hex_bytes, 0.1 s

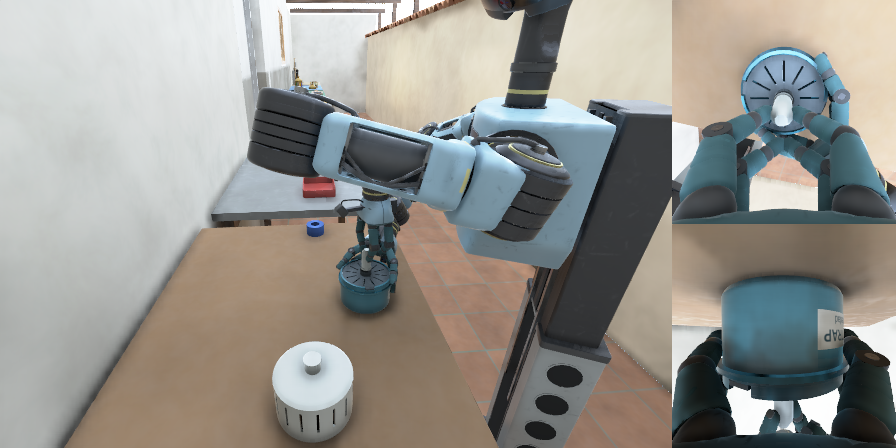R 73 467 648, -40 40 -83, 90 0 -43, 111, tips 19 -65 131, 19 63 132, -19 64 131, -19 -67 129. L 84 396 647, 0 100 -4, -31 3 95, 15, tips 19 13 131, 19 -18 131, -19 -5 127, -19 5 127. Base. Camera 525, 0 45 89, 100 1 0

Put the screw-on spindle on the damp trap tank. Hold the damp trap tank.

80080080080080080022A8008008008008008008008008008008008007FB7C87F77FE814AAEFF8800800800800800800800800800800800800800800800
